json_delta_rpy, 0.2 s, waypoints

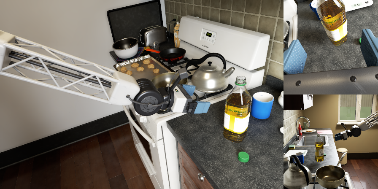R 958 -101 1155, 94 -10 -33, -12 -99 -5, 94. Camera 635 -596 1556, 22 82 -52, 93 -35 -15

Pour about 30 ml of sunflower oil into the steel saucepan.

{"arm": {"position": {"x": 20.0, "y": -43.7, "z": -26.8}, "rotation": {"roll": -2.9, "pitch": -8.4, "yaw": -1.8}}}
